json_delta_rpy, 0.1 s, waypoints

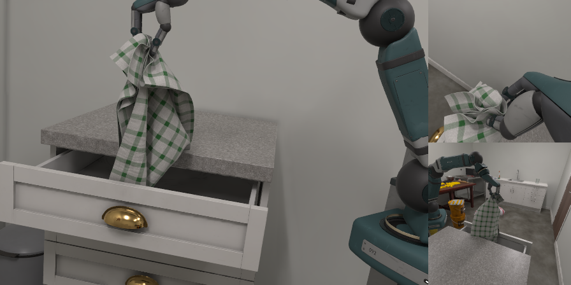R 507 -407 1153, 5 5 -100, 65 -76 -1, 0, tips 17 34 123, 22 51 123, 4 46 125. Camera 922 394 1200, -59 -77 -25, -80 58 12

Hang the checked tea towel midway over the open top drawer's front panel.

{"arm": {"position": {"x": 7.3, "y": 7.8, "z": -0.6}, "rotation": {"roll": 0.1, "pitch": 0.0, "yaw": 0.2}, "thumb": {"thumb_x": 1.8, "thumb_y": 30.7, "thumb_z": -14.6}, "index": {"index_x": -2.5, "index_y": -17.3, "index_z": -9.0}, "middle": {"middle_x": 1.3, "middle_y": -11.5, "middle_z": -7.6}}}
